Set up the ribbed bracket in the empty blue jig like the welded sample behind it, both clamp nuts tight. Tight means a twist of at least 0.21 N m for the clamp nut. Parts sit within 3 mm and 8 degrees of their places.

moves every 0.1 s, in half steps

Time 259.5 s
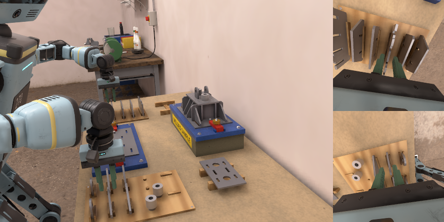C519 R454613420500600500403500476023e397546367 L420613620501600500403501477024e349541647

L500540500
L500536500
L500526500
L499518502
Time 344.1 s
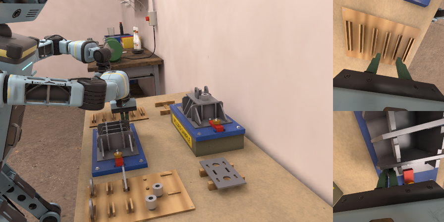C519 R447623554501600499403501475005e435560478 L417603620500600500403500476043e347534648

hold
hold
R500506500500500500515
L500500500
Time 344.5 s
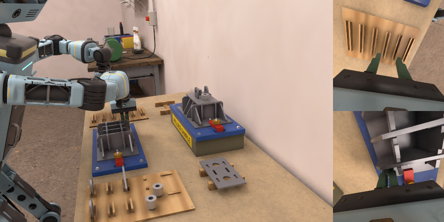C519 R447624554502600500403501475012e435560478 L417603620500600500403500476043e347534648

hold
hold
R500496500
R500486500
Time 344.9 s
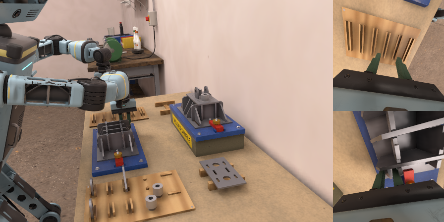C519 R447624554502600499403501475020e435560478 L417603619500600500403500476043e346534648

R500470500
R501442498
R501416498
R501394498500502500500
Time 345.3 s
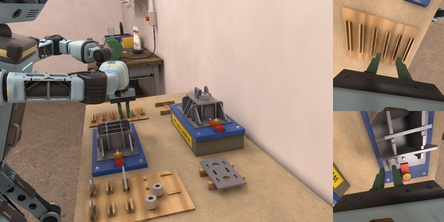C519 R447609554502600499403502476020e437554477 L417603619500600499403500476043e346534648

R499388492499508502500
R503412467499528502500
R507448442500550500500
R510482429500560500500
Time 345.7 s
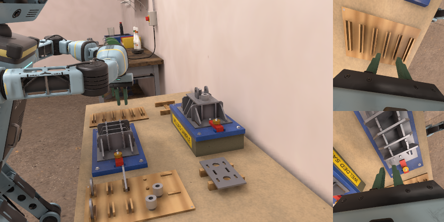C519 R448593545502600499400502502020e441545470 L417603620500600499403500476043e346534648

R510502426500562500500
R508512428499564502500
R508514428499564502500
R508514428499562502500
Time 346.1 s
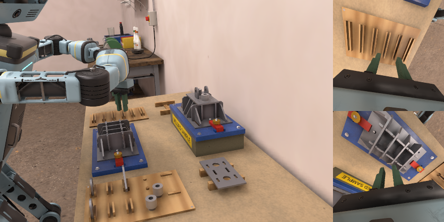C519 R450595529501600499413501549020e445548454 L417603620500600499403500476043e346534648

R510512426500562500500
R510512426500564500500
R508512428499564502500
R508512428499564502500
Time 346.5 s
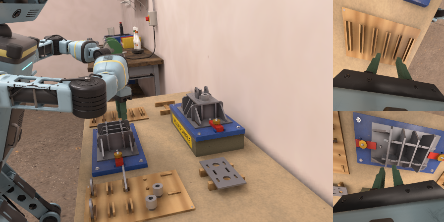C519 R452598513501600500446501584020e445551438 L417603619500600499403500476043e346534648

R508512428499564502500
R510512426500562500500
R510512426498562499500
R508512428497564500500
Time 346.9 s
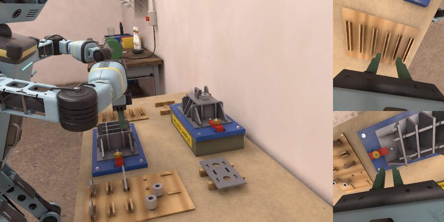C519 R454600497501600499491501600020e442554422 L417603619500600499403500476043e346534648

R507512427499564502500
R508512428500562500500
R508512428500562500500
R508512428500564500500
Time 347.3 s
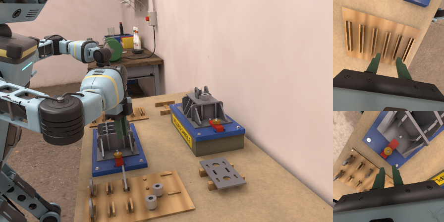C519 R456603481501600500539500592020e437555408 L417603619500600499403500476043e346534648

R510512426499564502500
R508512428499562502500
R508510428500562500500
R510512426500562500500
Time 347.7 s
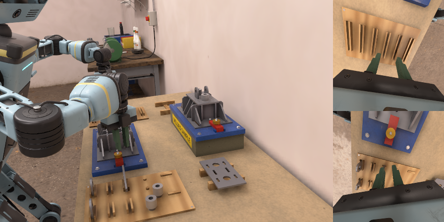C519 R458605465500600500577500563020e429556395 L417603620500600499403500476043e346534648

R508512428500562500500
R506510434500558500500
R506512444499548502500
R504520465499530502500
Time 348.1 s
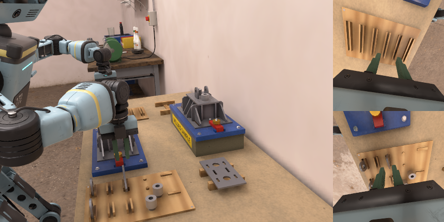C519 R460608451499600500596501528020e421555385 L417603619500600499403500476043e346534648

R502526484498514499500
R501524496
R500516500500500500500
R500508500
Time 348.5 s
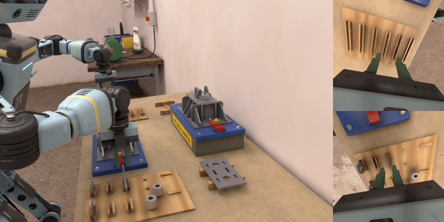C519 R460613450500600500597500525020e419556384 L417603620500600499403500476043e346534648

R500502500
hold
hold
R500510500
R500522500
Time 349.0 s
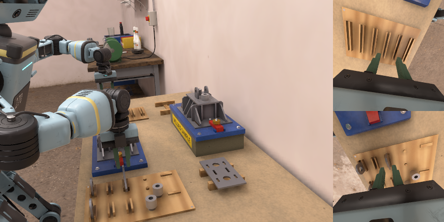C519 R460614450500600500597500525020e419557384 L417603620500600500403500476043e346534648

R500534500
R500542500498502499500
R500546500
R500542500
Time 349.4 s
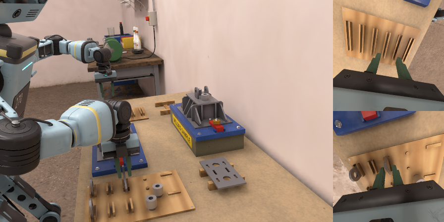C519 R460624450500600499597500524020e419560385 L417603620500600500403500476043e346534648

R500532500
R500520500
hold
hold
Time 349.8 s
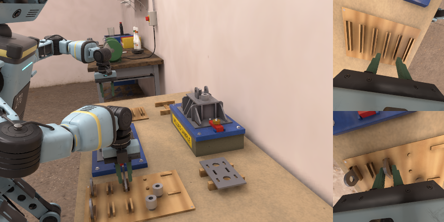C519 R460627450500600499597500524020e419562385 L417603619500600500403500476043e346534648

R500500500501500498480
hold
hold
hold
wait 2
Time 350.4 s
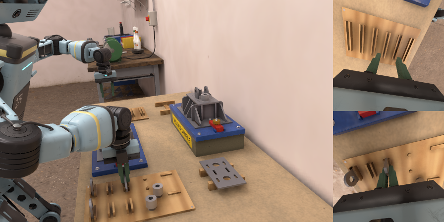C519 R460627450501600500597499524005e418562385 L417603620500600499403500476043e346534648

R500486500e503488500
R500470500
R500444503500498500500
R497426510500492500500
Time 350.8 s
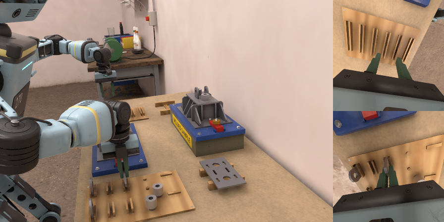C519 R460621450501600500597499525005e419559384 L417603619500600500403500476043e347534648

R487440533499470502500
R477466556499448502500
R473480567500440500500
R474482569500438500500
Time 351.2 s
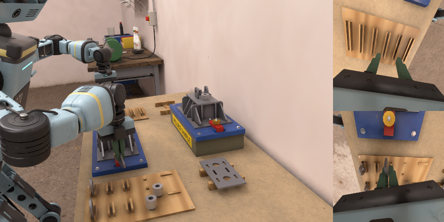C519 R456612459501600499587500550005e424558390 L417603619500600500403500476043e347534648

R474480569500438500500e538498545
R474480569500438500500e537496547
R473480570502438501500e535498553
R473480570502438501500
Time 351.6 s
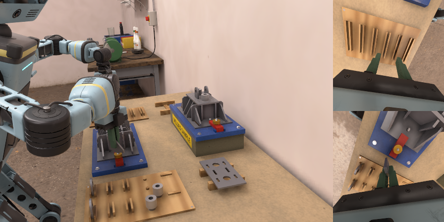C519 R449607476501600500549500587005e432558400 L417603619500600500403500476043e346534648

R473482567500440500500
R473482567500440500500
R474480569500438500500
R474480569500438500500
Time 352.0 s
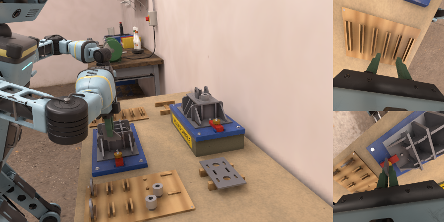C519 R444603489501600499509501600005e439557414 L417603619500600500403500476043e347534648

R474480569500438500500
R473480567500438500500
R473480567500440500500
R471480569500440500500
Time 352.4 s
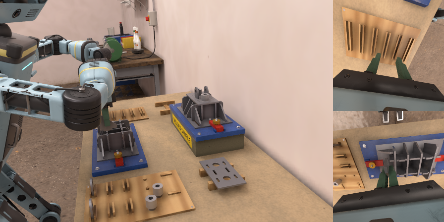C519 R437599506501600499457502590005e443555430 L417603619500600500403500476043e347534648

R473480570500438500500
R474480569500438500500
R473480567502438501500e506474571
R473480567502438501500e504452569
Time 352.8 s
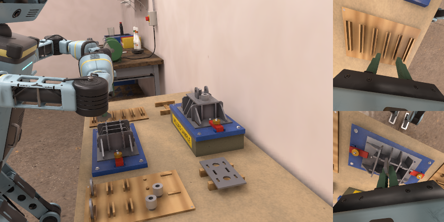C519 R431594521501600499420502560005e445551446 L417603620500600500403500476043e347534648

R474480569500440500500e499456570
R474478569500440500500e492472572
R473480567502438501500
R473484567502438501500
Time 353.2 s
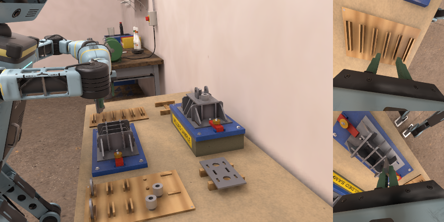C519 R425590536501600499402501518005e444544462 L417603620500600500403500476043e347534648

R473500567500438500500
R475524561500444500500
R484564540500462500500
R494598518501482498500
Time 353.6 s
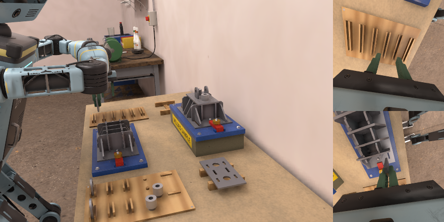C519 R420596549501600498402501478005e440546475 L417603620500600500403500476043e347534648

R499608504
R500596500
R498568499
R498544499
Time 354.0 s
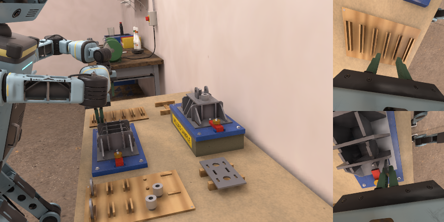C519 R420617549502600499403502476005e438557475 L417603619500600500403500476043e347534648

R500526500
R500516500
R500508500
R500502500
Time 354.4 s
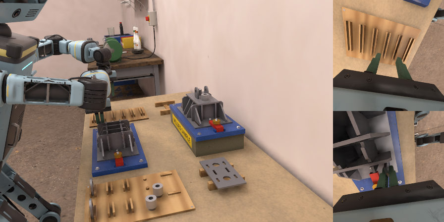C519 R420621549502600499403502476005e437559475 L417603620500600500403500476043e346534648

hold
hold
R501500493
R501502488
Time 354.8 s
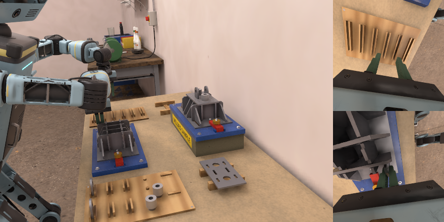C519 R420621549502600499403502476005e437559474 L417603620500600499403500476043e346534648

R501506493
R501506498
R500504500
R500504500
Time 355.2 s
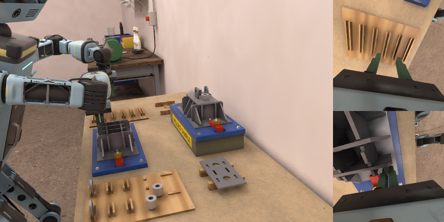C519 R420622548502600499403502476005e438560473 L417603620500600499403500476043e346534648

R498504499500498500500
R498502499
R500502500
R504502501
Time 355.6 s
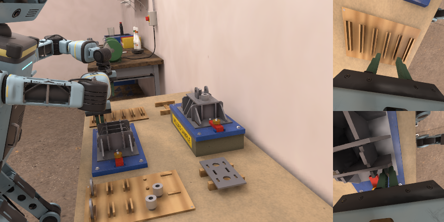C519 R420623548502600499403502475005e437560473 L417603619500600500403500476043e347534648

R504500501500502500500
R503500500500504500500
R500500500
R496500499
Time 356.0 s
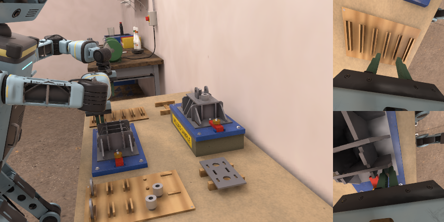C519 R420623548502600499403501477005e437560473 L417603619500600500403500476043e346534648

R496500499500498500500
R498500499500496500500
R502500501
R504502501
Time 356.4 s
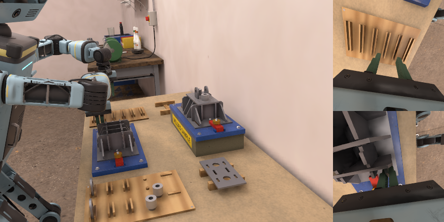C519 R420623548502600499403501475005e437560473 L417603619500600500403500476043e347534648

R502504501
R500506500
hold
R500502500
hold
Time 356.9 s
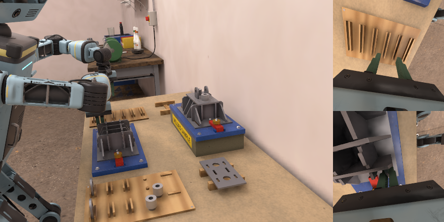C519 R420624548502600499403501475005e437561473 L417603619500600500403500476043e347534648

hold
R500502500500500500515
hold
hold
hold
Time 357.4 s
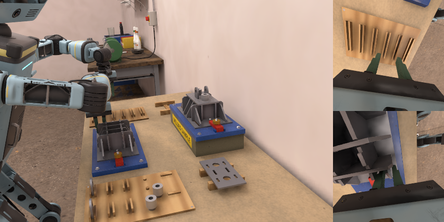C519 R420624548502600499403501475020e437561473 L417603620500600499403500476043e347534648

R500492500
R500482500
R500460500
R501434498
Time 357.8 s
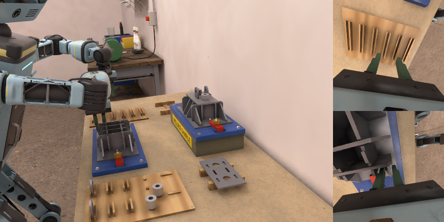C519 R420620548502600499403501475020e438559473 L417603620500600499403500476043e347534648

R514420485500500500506
R536424460
R558448436499500502508
R577476415
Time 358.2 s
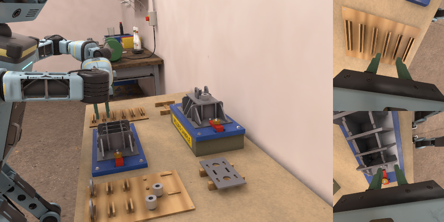C519 R425606543502600499403502475033e442550464 L416603620500600499403500476043e346534648

R579502412500500500509
R581508413
R579510415498500499509
R581510413
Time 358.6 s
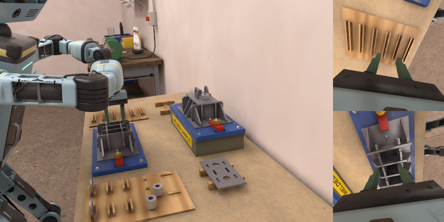C519 R445606521501600499403501475052e445550444 L417603620500600499403500476043e346534648

R579510412500500500509
R579508412
R579508412500500500508
R579508412
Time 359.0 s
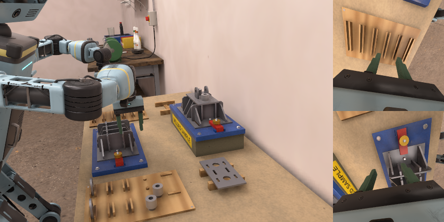C519 R463607502501600499403501475069e444550427 L417603619500600499403500476043e346534648

R579508412500500500509
R579508415
R579510415500500500509
R579510412
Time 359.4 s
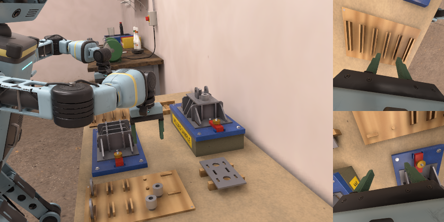C519 R480609483500600500403500475087e441550416 L417603619500600499403500476043e346534648

R579508412498502499509
R579508412e497492488
R579508412500500500508
R578508414
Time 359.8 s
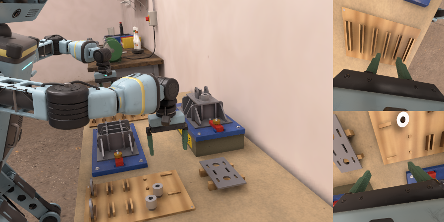C519 R498611463500600499403499475104e440549413 L417603620500600500403500476043e347534648

R570514423500500500506
R559526437
R539532460
R515534484
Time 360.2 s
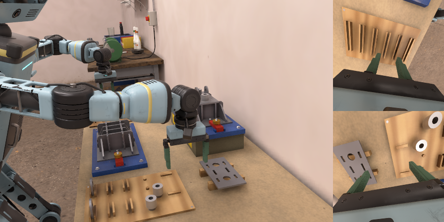C519 R511616449499600499403499475110e441551418 L417603619500600500403500476043e346534648

R504528498
R500520500
R499512502
hold
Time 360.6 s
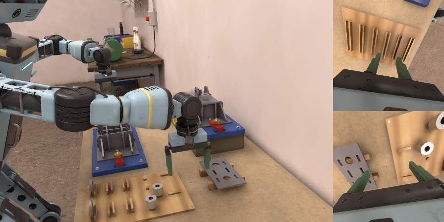C519 R512620449499600499403499475110e441553419 L417603619500600500403500476043e346534648

hold
hold
B501500500
B509500500
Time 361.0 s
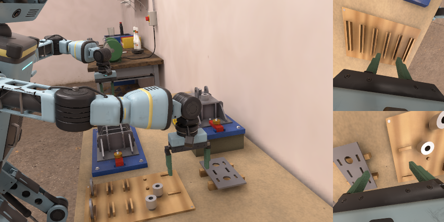C519 R512620449500600499403499475110e442553419 L417603620500600500403500476043e347534648

B524500500
B540500500
B549499500
R507506501 B549499499
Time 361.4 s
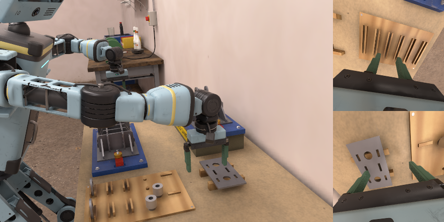C519 R530621453500600499403499475110e456553423 L435603624500600499403500476043e361534651

B541500499
B526500500
B510500500
hold
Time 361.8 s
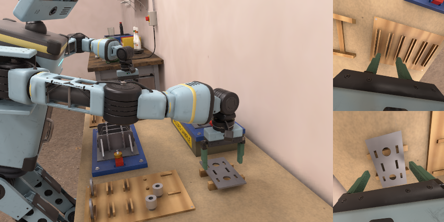C519 R539621455499600499403499475110e469553426 L445603626500600499403500476043e374534654

hold
hold
hold
hold
